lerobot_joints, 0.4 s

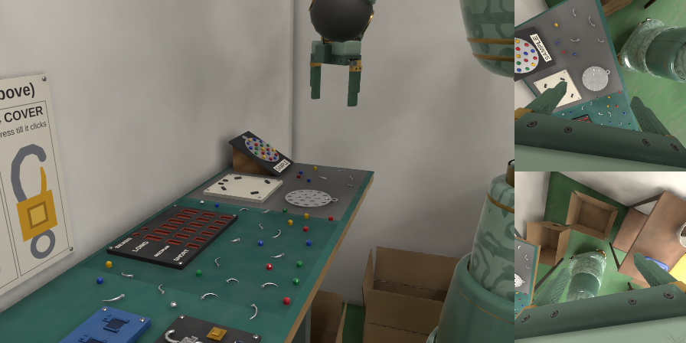R joints 33 -10 16 85 101 149 103, 479 -268 328, 0 0 -100, 0 -100 0, 110. L joints 6 24 -19 106 70 -128 -1, 345 254 237, 0 0 -100, -94 -34 0, 110. Torso joints 595. Base. Camera -585 639 392, 93 -21 -31, -22 -97 -1
{"right_j1.pos": 32.7, "right_j2.pos": -9.5, "right_j3.pos": 16.4, "right_j4.pos": 84.5, "right_j5.pos": 101.3, "right_j6.pos": 148.7, "right_j7.pos": 102.9, "right_grip.pos": 100, "left_j1.pos": 5.7, "left_j2.pos": 23.6, "left_j3.pos": -18.9, "left_j4.pos": 106.0, "left_j5.pos": 69.8, "left_j6.pos": -127.7, "left_j7.pos": -0.7, "left_grip.pos": 100, "t1.pos": 594.8, "forward.pos": 0.0, "left.pos": 0.0, "turn_left.pos": 0.0}

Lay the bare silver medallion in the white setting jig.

{"right_j1.pos": 32.7, "right_j2.pos": -9.5, "right_j3.pos": 16.4, "right_j4.pos": 84.5, "right_j5.pos": 101.3, "right_j6.pos": 148.6, "right_j7.pos": 102.9, "right_grip.pos": 100, "left_j1.pos": 3.8, "left_j2.pos": 30.5, "left_j3.pos": -19.0, "left_j4.pos": 107.5, "left_j5.pos": 72.3, "left_j6.pos": -122.4, "left_j7.pos": -19.9, "left_grip.pos": 100, "t1.pos": 594.8, "forward.pos": 0.0, "left.pos": 0.0, "turn_left.pos": 0.0}
